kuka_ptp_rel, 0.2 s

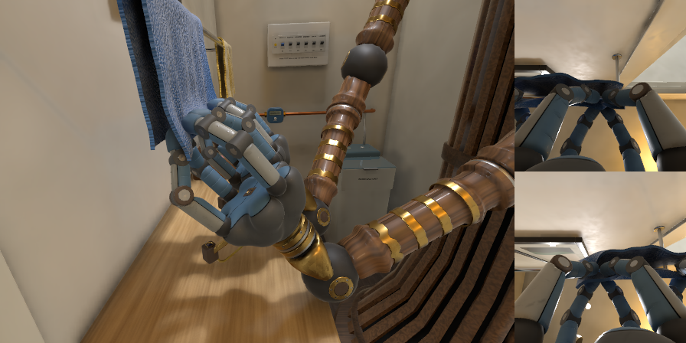R joints -32 30 -51 29 -117 -102 90, 624 181 1140, 64 1 77, -55 70 45, 12, tips 0 -16 175, 14 -1 173, -1 15 173, -14 1 172. L joints 14 -4 0 71 -9 75 -32, 622 333 1141, 64 1 77, 54 71 -45, 13, tips 0 18 174, 16 2 174, -1 -15 173, -13 0 172. Torso joints 596. Base. Camera 534 632 1202, 3 -93 -36, -100 -2 -3

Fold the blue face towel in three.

R: PTP_REL {A1 -0.18, A2 -0.10, A3 0.15, A4 0.25, A5 0.31, A6 -0.14, A7 0.06}
R: GRIP(0.0)
R: SET_thumb({thumb_x 0.0, thumb_y 1.3, thumb_z -0.3})
R: SET_index({index_x -1.1, index_y -0.2, index_z -0.2})
R: SET_middle({middle_x 0.1, middle_y -1.8, middle_z -0.3})
L: PTP_REL {A1 0.02, A2 -0.07, A3 0.05, A4 -0.05, A5 -0.03, A6 0.12, A7 0.05}
L: GRIP(0.1)
L: SET_thumb({thumb_x 0.0, thumb_y -1.5, thumb_z 0.0})
